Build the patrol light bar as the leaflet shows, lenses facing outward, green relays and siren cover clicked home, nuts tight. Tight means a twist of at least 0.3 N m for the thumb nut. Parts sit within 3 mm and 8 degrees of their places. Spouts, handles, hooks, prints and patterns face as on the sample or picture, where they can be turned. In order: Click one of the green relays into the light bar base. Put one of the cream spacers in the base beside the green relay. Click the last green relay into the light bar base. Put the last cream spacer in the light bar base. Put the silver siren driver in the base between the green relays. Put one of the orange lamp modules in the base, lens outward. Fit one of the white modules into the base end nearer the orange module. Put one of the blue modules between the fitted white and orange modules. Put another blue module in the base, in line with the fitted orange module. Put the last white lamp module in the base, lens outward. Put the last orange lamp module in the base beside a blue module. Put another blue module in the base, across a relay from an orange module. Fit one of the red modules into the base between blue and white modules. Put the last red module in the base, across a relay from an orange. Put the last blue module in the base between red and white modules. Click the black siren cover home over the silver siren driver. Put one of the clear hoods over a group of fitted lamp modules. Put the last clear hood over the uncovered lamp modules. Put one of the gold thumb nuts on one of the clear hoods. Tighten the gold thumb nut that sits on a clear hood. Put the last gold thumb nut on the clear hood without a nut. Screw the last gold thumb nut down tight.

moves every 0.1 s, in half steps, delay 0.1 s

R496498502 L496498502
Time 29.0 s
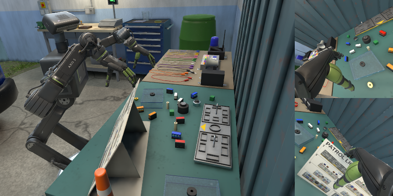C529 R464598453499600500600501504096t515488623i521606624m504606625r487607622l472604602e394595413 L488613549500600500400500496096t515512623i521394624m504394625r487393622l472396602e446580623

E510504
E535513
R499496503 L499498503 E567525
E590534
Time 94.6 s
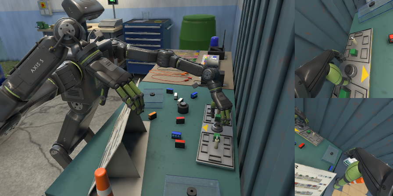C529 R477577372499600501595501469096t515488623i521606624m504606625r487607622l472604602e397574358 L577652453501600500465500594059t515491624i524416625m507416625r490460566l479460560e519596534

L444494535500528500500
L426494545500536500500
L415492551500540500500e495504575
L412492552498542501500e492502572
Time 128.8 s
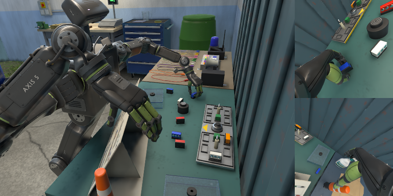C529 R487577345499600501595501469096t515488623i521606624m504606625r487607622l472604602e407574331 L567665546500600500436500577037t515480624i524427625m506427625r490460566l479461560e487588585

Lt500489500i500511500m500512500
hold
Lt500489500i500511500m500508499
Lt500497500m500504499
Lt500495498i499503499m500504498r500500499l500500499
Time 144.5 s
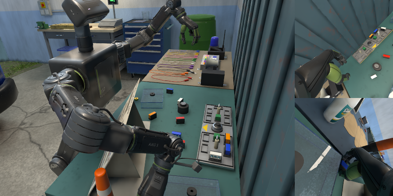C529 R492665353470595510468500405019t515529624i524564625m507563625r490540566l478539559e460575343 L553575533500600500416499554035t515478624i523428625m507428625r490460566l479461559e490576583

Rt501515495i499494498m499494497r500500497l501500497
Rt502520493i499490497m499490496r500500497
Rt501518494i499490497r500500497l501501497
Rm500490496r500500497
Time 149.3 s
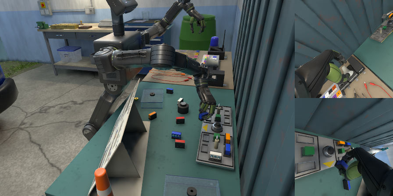C529 R561648460473595486546500411017t515531623i524563625m507563625r490542556l478542551e510566443 L580575608499600500416500554035t515478624i523428625m507428625r490460566l479461559e517576658

hold
hold
hold
hold
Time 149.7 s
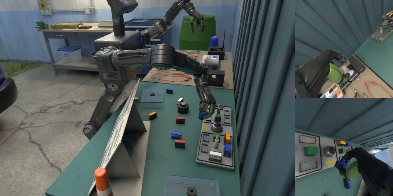C529 R560648459473595486546500411017t514531623i524563625m507563625r490543556l478542551e510566443 L579575607500600500416500554035t515478624i523428625m507428625r490460566l479461559e517576658

hold
hold
Rt502518495i498492498
hold
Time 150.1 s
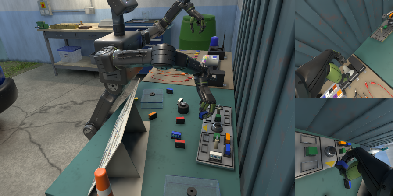C529 R561647460473595486546500411017t514531623i524563625m507563625r490543556l478542551e511566443 L580575609499600500416499554035t515478624i523428625m507428625r490460566l479461559e517576658

hold
R506484506500496500500
R520470517500488500500
R542466533500476500500
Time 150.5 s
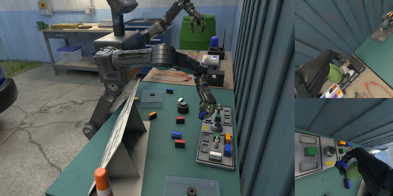C529 R562646461473595485548500412017t514531624i524563625m507563625r490543556l478542551e511565445 L580575608500600500416499554035t515478624i523428625m507428625r490460566l479461559e517576658

R561470545500466500500
R574476554500460500500e523516539
R579482556499458498500
R581492556499456498500
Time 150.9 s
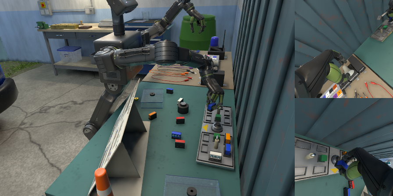C529 R577640471477595479569501428017t514531624i524563625m507563625r490543556l478542551e516566453 L580575608500600500416500554035t515478624i523428625m507428625r490460566l479461559e517576658

R582500557499456498500
R577518555500458500500
R569536549499462498500t503518494i499491497
R550552536501470497500
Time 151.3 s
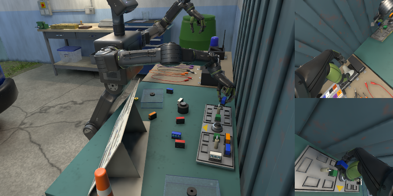C529 R595642483485595472589501454017t514531624i524563625m507563625r490543556l478542551e521574466 L580575608500600500416499554035t515478624i523428625m507428625r490460566l479461559e517576658

R528560520501482497500e508566525 Le502500499
R511552507501490497500e503564510
R502536499e499546504
R499514496e499526503
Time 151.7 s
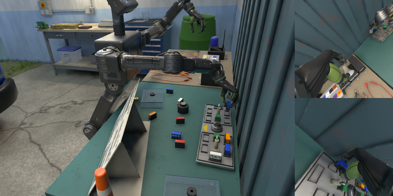C529 R602654488489595471594500465017t515531624i524563625m507563625r490543556l478542551e522585468 L580575608500600500416499554035t515478624i523428625m507428625r490460566l479461559e517576658

R496504499
hold
hold
hold
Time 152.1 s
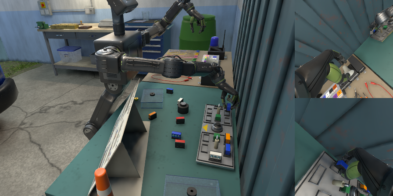C529 R602656488489595471594500465017t515531624i524563625m507563625r490543556l478542551e522587468 L580575608500600500416500554035t515478624i523428625m507428625r490460566l479461559e517576658

R496500499
R493504498501498502500
R493506498e497518499
R493506498503498501500e496518495
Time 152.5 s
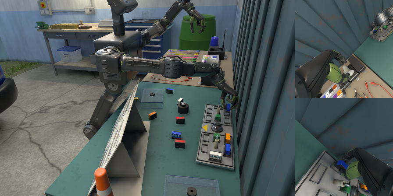C529 R601657488489595471594501466017t515531624i524563625m507563625r490543556l478542551e521588467 L580575608500600500416499554035t515478624i523428625m507428625r490460566l479461559e517576658

R493508498e497514497
R496506499
R496508499
R497506499
